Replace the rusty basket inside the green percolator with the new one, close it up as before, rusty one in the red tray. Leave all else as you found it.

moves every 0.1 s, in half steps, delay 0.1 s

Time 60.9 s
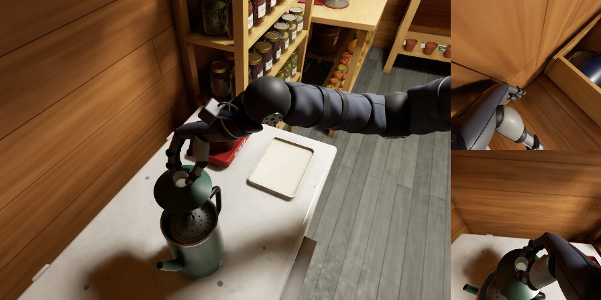C546 R473602331463584461426500568022t515526624i524564626m506562625r490542556l478542551e581593357 L454558227462488592588526540096t515512623i521394624m504394625r487393622l472396602e562604169

hold
hold
R504498481
R509500459
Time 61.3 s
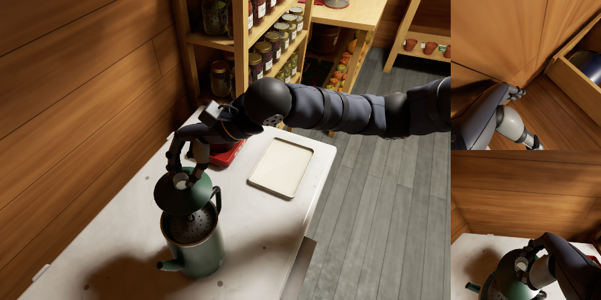C546 R473602330464584460426500568022t514526624i524564626m506562625r490542556l478542551e580594357 L454558227462488592588526540096t515512623i521394624m504394625r487393622l472396602e562604169

R514506445e498512482
R512514446
R508524465
R503530487
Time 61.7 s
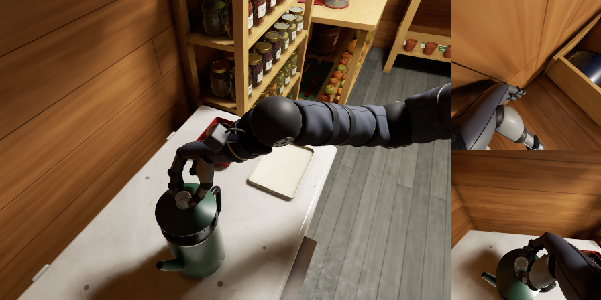C546 R476604319464584460426500567022t515526624i524564626m506562625r490542556l478542551e580596353 L454558227462488592588526540096t515512623i521394624m504394625r487393622l472396602e562604169

R502530500
R500524500t504520494i497486495m500492497r500501500
R500514500
hold
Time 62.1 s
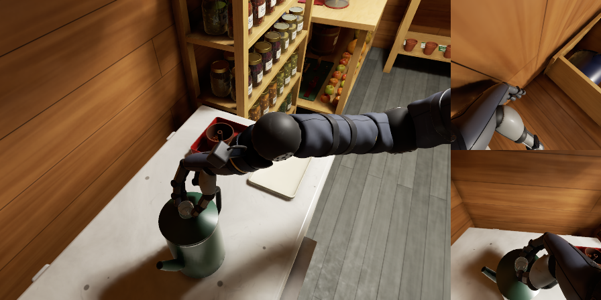C546 R476610319464584460426500567022t515526624i523564626m506562625r490543556l478542551e582598351 L454558227462488592588526540096t515512623i521394624m504394625r487393622l472396602e562604169

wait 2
Rt502516496i499490497m500494498
R500498500t501505499i500497499m500498499
Rt500499500i500501500m500501500
Rt500498500i499502500m500502500
Rt500497500i499503500m500504500
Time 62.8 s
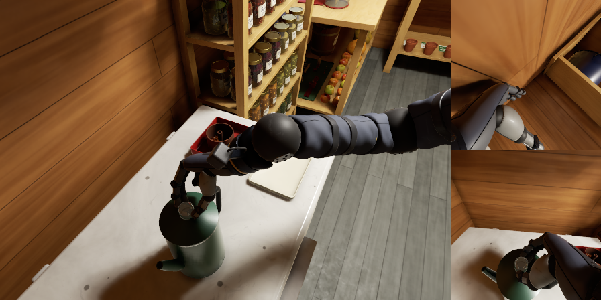C546 R476610319464584460426500567024t515525624i524565626m506562625r490543556l478542551e582598351 L454558227462488592588526540096t515512623i521394624m504394625r487393622l472396602e562604169

Rt500496500i500504500m500505500
Rt500493500i500508500m500510500r500498503l500499504
Rt500496500i501507500r500498507l500499503
Rt500501500i501502499m501503500r500500505l501498506
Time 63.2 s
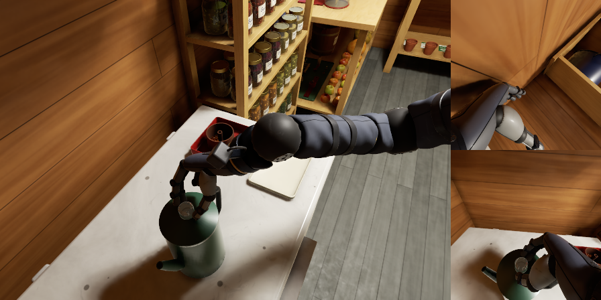C546 R476610319464584460426500567034t515520624i523570626m506568625r490542557l478541551e582598351 L454558227462488592588526540096t515512623i521394624m504394625r487393622l472396602e562604169

R502488500t500495500i501507499m501508500r500500502l500499503
R502472501t500486500i500515500m500516500r500500502
R509454504t500483500i500518500m500518500r500500502l500500502
R518442506r500500502
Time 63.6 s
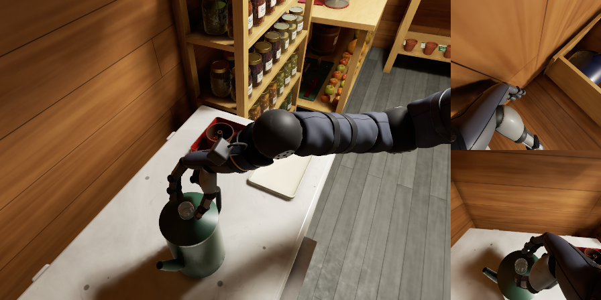C546 R476607319463584460426500567051t515514625i524580625m506579625r490541562l478540556e581598351 L454558227462488592588526540096t515512623i521394624m504394625r487393622l472396602e562604169

R538438513r500500502e507482529
R560442520m500502500l501500502
R574450527
R576458527r500499501
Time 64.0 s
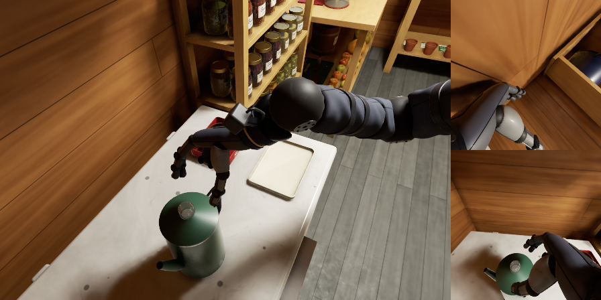C546 R484594321463584460426500568075t515502625i524592625m506591625r490541564l478539558e583594357 L454558227462488592588526540096t515512623i521394624m504394625r487393622l472396602e562603168

R562470520
R544480514r500499501
R522490507
hold
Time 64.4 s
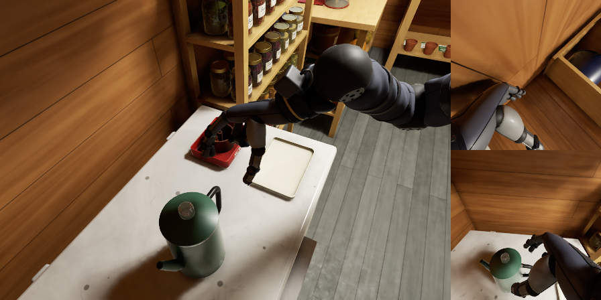C546 R497587326463584460426499568075t515502624i524592625m506592625r490540566l479539559e592592362 L455558227462488592588526540096t515512623i521394624m504394625r487393622l472396602e562603168

R500500500
hold
hold
hold
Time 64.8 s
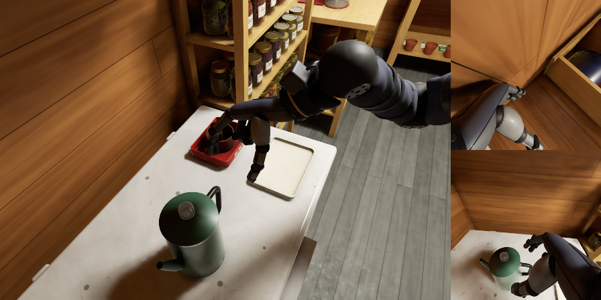C546 R498587326464584460426500567075t515502624i524592625m506592625r490540566l479539560e592592363 L454558227462488592588526540096t515512623i521394624m504394625r487393622l472396602e562603168

hold
hold
hold
hold
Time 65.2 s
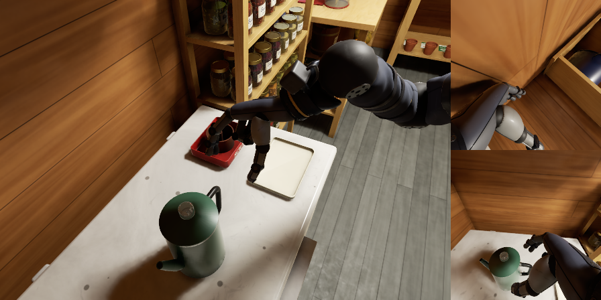C546 R498587326464584460426500567075t515502624i524592625m506592625r490540566l479539560e592592363 L454558227462488592588526540096t515512623i521394624m504394625r487393622l472396602e562604168

done
